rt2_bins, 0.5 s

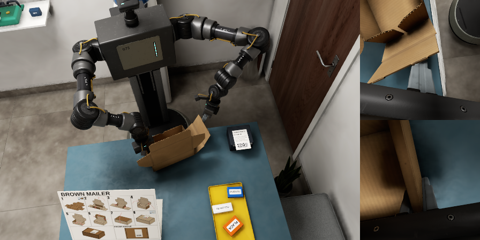R 499 -114 19, 18 2 -98, 12 -99 0, 9. L 449 220 118, 12 -41 -90, -79 51 -34, 0. Base. Camera 1265 -56 1489, -53 10 -84, 29 95 -7

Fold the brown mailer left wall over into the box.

0 128 128 128 128 128 128 255 137 96 144 161 106 69 255 128 128 128
